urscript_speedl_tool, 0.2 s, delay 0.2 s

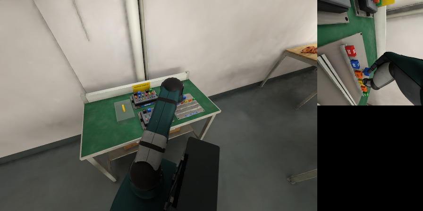R 217 750 791, 62 75 24, -36 0 93, 10, tips 15 29 124, 15 64 125, 7 44 75. Base. Head -68 46. Camera 1618, 0 72 69, 100 0 0

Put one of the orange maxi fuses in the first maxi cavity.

speedl(in_tool([0.004, 0.002, -0.001, 0.00, 0.00, 0.00]), a=5)
rq_move(230)
set_thumb([0.000, 0.000, 0.000])
set_index([0.000, 0.000, 0.000])
set_middle([0.000, 0.000, 0.000])
set_base([0.000, 0.000, 0.00])
set_head([0.00, 0.00])
